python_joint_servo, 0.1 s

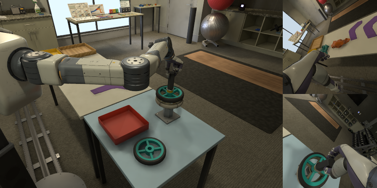R joints 87 76 -86 81 70 -59 34, 592 -575 307, 0 0 -100, 91 -41 0, 28, tips 16 25 124, 24 68 125, 6 68 125, -10 41 58, -21 41 52. L joints -17 70 51 120 77 -92 14, 404 477 397, 0 0 -100, -100 0 0, 96, tips 15 12 123, 21 -106 124, 4 -106 125, -13 -107 122, -28 -104 102. Torso joints 741. Base. Camera -328 -791 765, 77 34 -54, 40 -92 0
right.servo_j([1.521, 1.328, -1.504, 1.406, 1.213, -1.033, 0.587])
right.gripper.move(0.028)
right.move_thumb(0.016, 0.025, 0.124)
right.move_index(0.024, 0.068, 0.125)
right.move_middle(0.006, 0.068, 0.125)
right.move_ring(-0.010, 0.041, 0.058)
right.move_little(-0.021, 0.041, 0.052)
left.servo_j([-0.302, 1.214, 0.894, 2.099, 1.352, -1.602, 0.239])
left.gripper.move(0.096)
left.move_thumb(0.015, 0.012, 0.123)
left.move_index(0.021, -0.106, 0.124)
left.move_middle(0.004, -0.106, 0.125)
left.move_ring(-0.013, -0.107, 0.122)
left.move_little(-0.028, -0.104, 0.102)
torso.move(0.741)
base.move(0.000, 0.000, 0.000)

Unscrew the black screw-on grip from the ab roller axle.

right.servo_j([1.496, 1.335, -1.478, 1.282, 1.566, -0.936, -0.027])
right.gripper.move(0.013)
right.move_thumb(0.014, 0.038, 0.121)
right.move_index(0.023, 0.061, 0.124)
right.move_middle(0.006, 0.060, 0.123)
right.move_ring(-0.010, 0.042, 0.056)
right.move_little(-0.021, 0.042, 0.051)
left.servo_j([-0.305, 1.212, 0.891, 2.101, 1.348, -1.598, 0.239])
torso.move(0.742)
